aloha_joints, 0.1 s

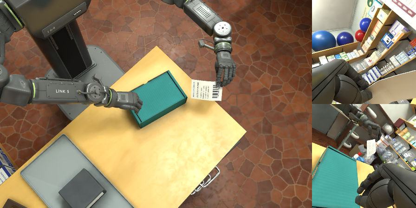R joints 121 24 -138 110 40 -10 79, 516 -2 140, 11 15 -98, 58 79 19, 3, tips 13 32 104, 18 47 105, 3 47 105, -10 47 102, -24 49 91. L joints 43 45 -31 68 137 -39 -75, 674 272 186, 55 -61 -58, -48 33 -81, 0, tips 13 -33 104, 18 -41 105, 3 -44 104, -11 -38 102, -23 -40 92. Torso joints 643. Base. Camera 857 -207 1184, -26 24 -94, 66 75 1
[0.758, 0.784, -0.536, 1.189, 2.398, -0.683, -1.315, 0.00, 0.013, -0.033, 0.104, 0.018, -0.041, 0.105, 0.003, -0.044, 0.104, -0.011, -0.038, 0.102, -0.023, -0.040, 0.092, 2.111, 0.414, -2.416, 1.917, 0.699, -0.175, 1.377, 0.03, 0.013, 0.032, 0.104, 0.018, 0.047, 0.105, 0.003, 0.047, 0.105, -0.010, 0.047, 0.102, -0.024, 0.049, 0.091, 0.643, 0.000, 0.000, 0.000]

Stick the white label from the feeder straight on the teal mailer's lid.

[0.759, 0.783, -0.538, 1.190, 2.396, -0.681, -1.314, 0.00, 0.013, -0.041, 0.101, 0.017, -0.035, 0.103, 0.003, -0.042, 0.103, -0.011, -0.038, 0.102, -0.023, -0.040, 0.092, 2.110, 0.417, -2.415, 1.917, 0.697, -0.174, 1.376, 0.03, 0.013, 0.032, 0.105, 0.018, 0.047, 0.105, 0.003, 0.048, 0.105, -0.010, 0.047, 0.102, -0.023, 0.049, 0.091, 0.643, -0.001, 0.001, 0.022]
